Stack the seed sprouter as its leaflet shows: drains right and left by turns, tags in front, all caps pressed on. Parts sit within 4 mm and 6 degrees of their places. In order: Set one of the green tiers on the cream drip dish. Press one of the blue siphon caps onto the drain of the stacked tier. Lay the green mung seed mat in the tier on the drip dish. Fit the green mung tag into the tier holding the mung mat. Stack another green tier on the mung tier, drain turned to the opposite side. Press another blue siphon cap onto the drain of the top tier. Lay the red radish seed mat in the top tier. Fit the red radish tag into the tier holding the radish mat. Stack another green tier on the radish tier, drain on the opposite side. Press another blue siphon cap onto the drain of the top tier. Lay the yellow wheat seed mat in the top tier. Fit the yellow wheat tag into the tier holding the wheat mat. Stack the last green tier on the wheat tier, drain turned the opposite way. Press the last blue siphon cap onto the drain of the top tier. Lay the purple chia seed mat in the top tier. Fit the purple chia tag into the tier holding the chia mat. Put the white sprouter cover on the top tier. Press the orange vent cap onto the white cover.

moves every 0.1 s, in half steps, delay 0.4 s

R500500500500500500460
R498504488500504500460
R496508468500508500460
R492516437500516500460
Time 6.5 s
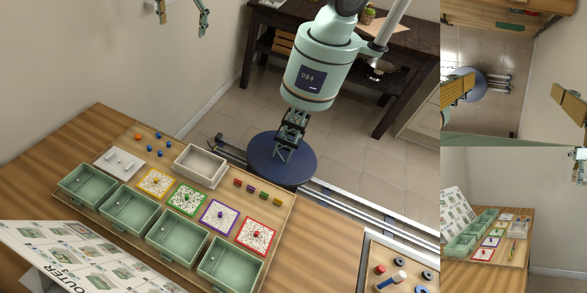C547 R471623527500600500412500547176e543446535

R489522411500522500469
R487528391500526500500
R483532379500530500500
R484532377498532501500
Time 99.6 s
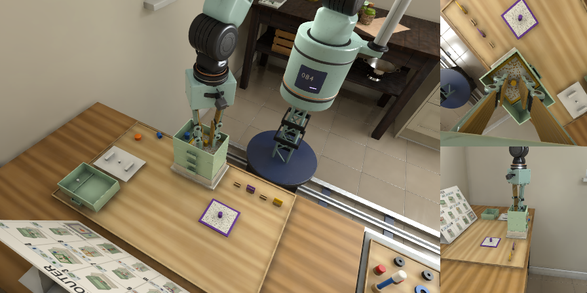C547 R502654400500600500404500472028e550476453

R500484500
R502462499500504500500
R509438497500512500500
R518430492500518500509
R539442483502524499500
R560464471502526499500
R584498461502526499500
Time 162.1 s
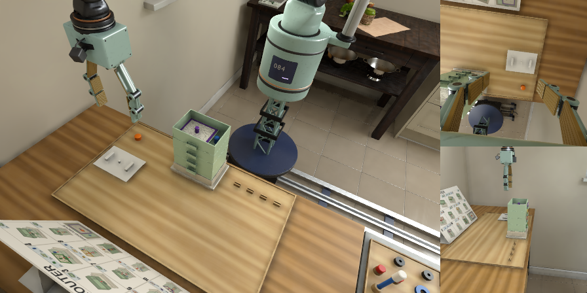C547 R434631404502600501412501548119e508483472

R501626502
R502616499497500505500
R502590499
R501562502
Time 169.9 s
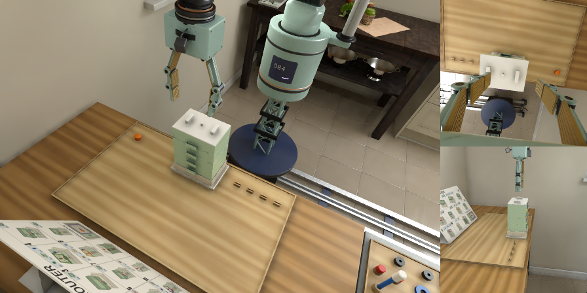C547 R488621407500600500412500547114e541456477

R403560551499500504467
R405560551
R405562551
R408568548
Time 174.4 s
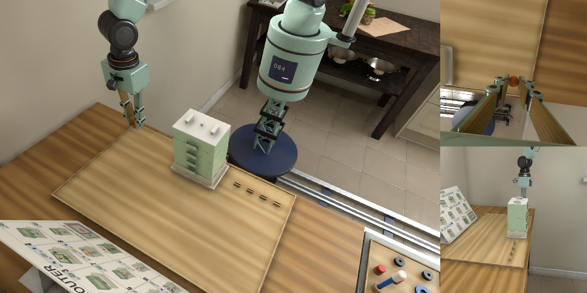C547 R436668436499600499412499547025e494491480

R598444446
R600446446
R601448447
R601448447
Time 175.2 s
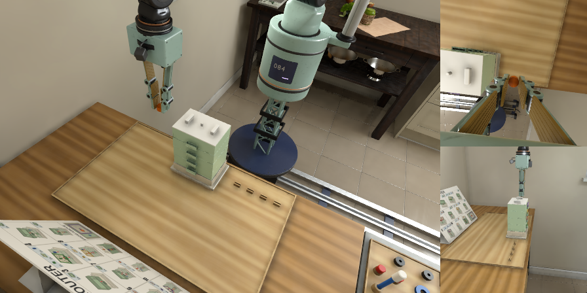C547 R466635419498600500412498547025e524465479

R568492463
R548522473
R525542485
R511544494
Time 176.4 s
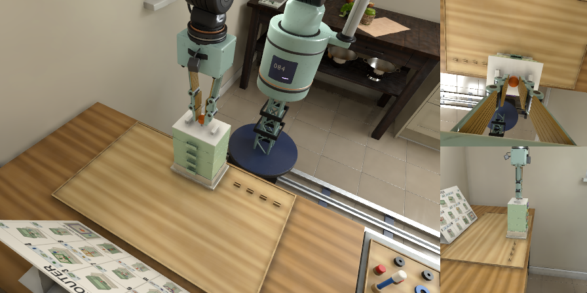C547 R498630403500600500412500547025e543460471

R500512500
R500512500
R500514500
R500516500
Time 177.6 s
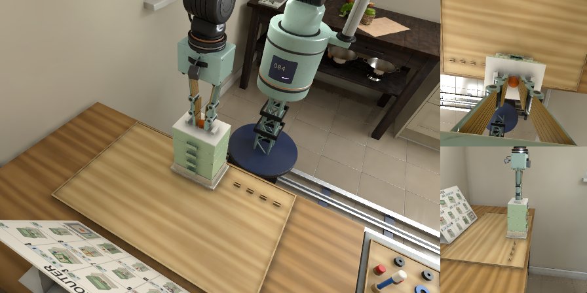C547 R498635402499600500412500547025e541462468

R500492500
hold
hold
hold
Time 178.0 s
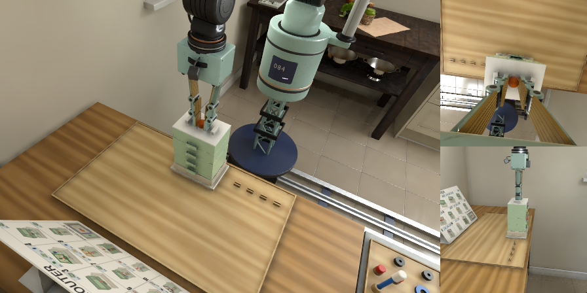C547 R498635402500600500412500547025e541462468

R500502500
R500506500500502500511
R500506500
R500502500500500500500
hold
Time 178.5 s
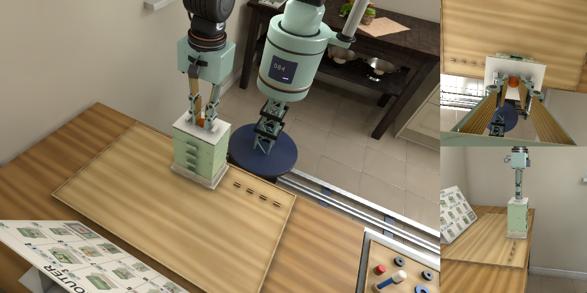C547 R498634402500600500412500547025e542462469

hold
hold
R501482502
R501460504
R510438518
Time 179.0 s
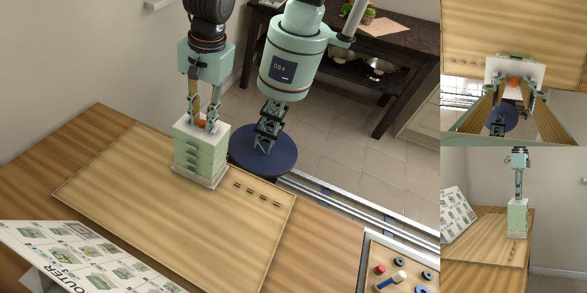C547 R498635402500600500412500547036e542462468

R518428534500500500524
R528424552
R533426561
R529444554
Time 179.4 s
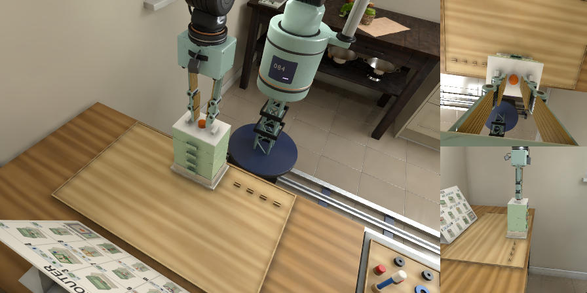C547 R498629403499600500412500547036e543460470

R522464539503500497500
R511484520
hold
hold
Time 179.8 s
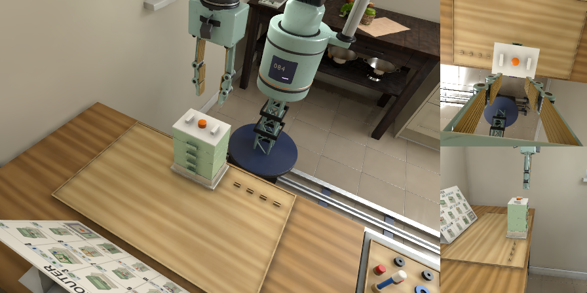C547 R503615412499600499412499547060e551447483

hold
hold
hold
hold
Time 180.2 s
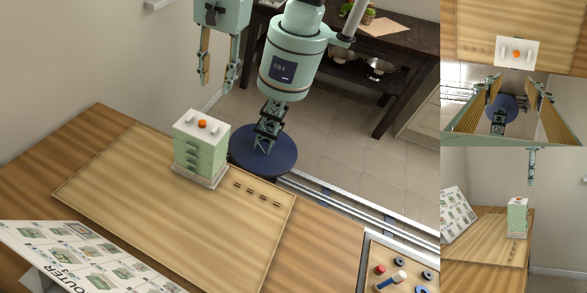C547 R506610418500600499412500547060e554443489

hold
hold
hold
hold
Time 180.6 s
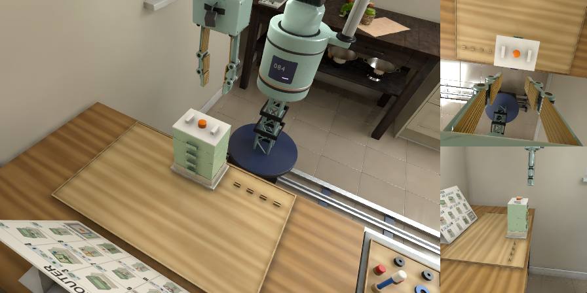C547 R506610418500600500412500547060e554444488

hold
hold
hold
hold
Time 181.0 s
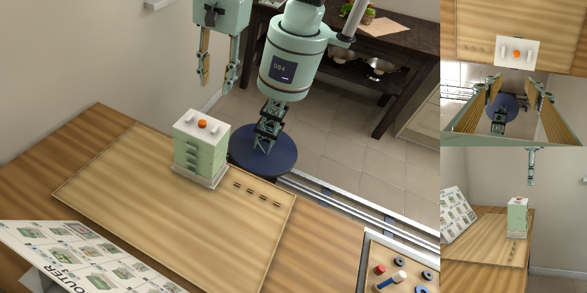C547 R506610418500600500412500547060e554444488

hold
hold
hold
hold
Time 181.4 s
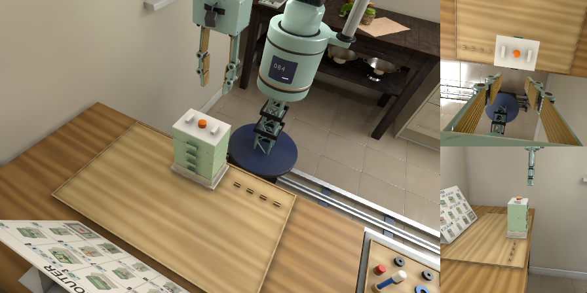C547 R506610418500600500412500547060e554444488

done
